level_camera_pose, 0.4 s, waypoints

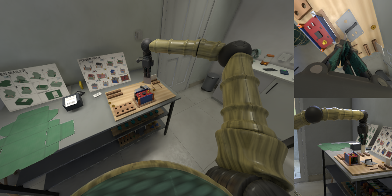R 2 416 740, 0 100 1, 34 -1 94, 2. Camera 618, 0 67 74, 100 0 0
R500604435500600501534499594002

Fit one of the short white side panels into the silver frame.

R487599413500600500572500570000
